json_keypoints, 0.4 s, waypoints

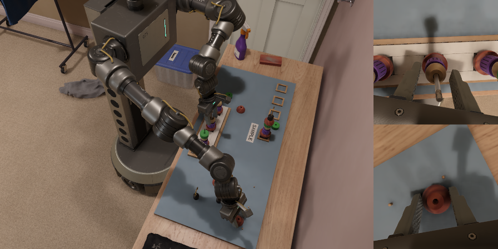R 777 -410 32, 37 -3 -93, -8 -100 0, 40. L 479 -90 116, 20 -2 -98, -9 -100 0, 44. Camera 825 -878 1236, -31 51 -81, 86 52 0
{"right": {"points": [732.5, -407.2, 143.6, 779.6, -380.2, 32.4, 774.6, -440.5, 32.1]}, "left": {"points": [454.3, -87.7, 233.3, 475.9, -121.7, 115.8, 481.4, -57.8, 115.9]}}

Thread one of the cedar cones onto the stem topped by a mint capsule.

{"right": {"points": [732.4, -406.2, 145.8, 779.1, -382.1, 34.5, 774.6, -436.5, 34.3]}, "left": {"points": [454.2, -87.9, 236.7, 476.4, -121.8, 119.3, 481.6, -57.9, 119.3]}}
